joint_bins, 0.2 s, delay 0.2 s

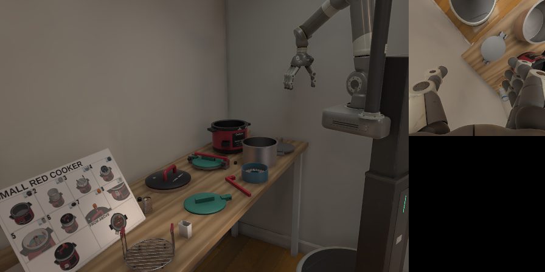R joints 9 4 -4 114 -20 73 -103, 478 -100 385, 0 0 -100, 36 93 0, 131, tips 0 -79 176, 30 75 178, 0 75 178, -30 75 178. Torso joints 893. Base. Camera -640 1325 607, 80 -53 -28, -57 -82 -5

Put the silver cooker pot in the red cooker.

112 136 136 138 134 105 196 173 128 131 128 128 122 128 128 122 128 128 122 128 128 128 128 128
